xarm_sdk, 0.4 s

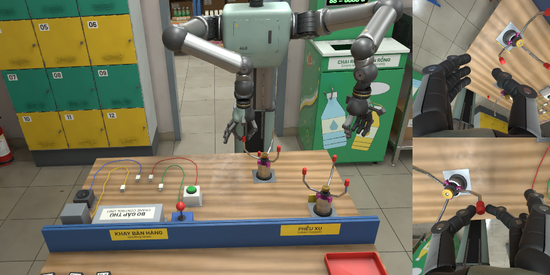R 432 -48 206, 1 -1 -100, 9 -100 1, 14, tips 0 -17 144, 23 78 145, 0 15 145, -23 78 145. L 544 364 299, -1 -1 -100, 62 -78 0, 37, tips 0 28 145, 23 -26 147, 0 -26 146, -23 -26 146. Base. Camera 1760 -17 996, -85 -12 -51, -11 99 -5
right.set_servo_cartesian([432.2, -47.8, 206.0, 179.7, -0.3, 5.4])
right.set_gripper_position(95)
right.move_thumb(0.0, -17.3, 143.8)
right.move_index(23.0, 77.7, 145.2)
right.move_middle(0.0, 14.5, 145.4)
right.move_ring(-23.0, 78.0, 145.4)
left.set_servo_cartesian([543.9, 363.7, 299.2, 179.9, 0.7, 38.4])
left.set_gripper_position(246)
left.move_thumb(0.0, 28.0, 144.8)
left.move_index(23.0, -25.9, 146.7)
left.move_middle(0.0, -26.2, 146.4)
left.move_ring(-23.0, -25.7, 146.2)
base.move(0.0, 0.0, 0.0)

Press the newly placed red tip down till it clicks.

right.set_servo_cartesian([434.1, -49.5, 228.2, 181.1, -0.5, 5.0])
right.set_gripper_position(79)
right.move_thumb(0.0, -15.3, 144.9)
right.move_index(23.0, 102.7, 129.2)
right.move_middle(0.0, 13.6, 146.4)
right.move_ring(-23.0, 103.0, 129.4)
left.set_servo_cartesian([543.7, 363.6, 299.3, 179.9, 0.7, 38.4])
left.set_gripper_position(245)
left.move_thumb(0.0, 27.6, 144.7)
left.move_index(23.0, -26.2, 146.9)
left.move_middle(0.0, -26.5, 146.5)
left.move_ring(-23.0, -25.8, 146.1)
base.move(0.0, 0.1, 0.0)
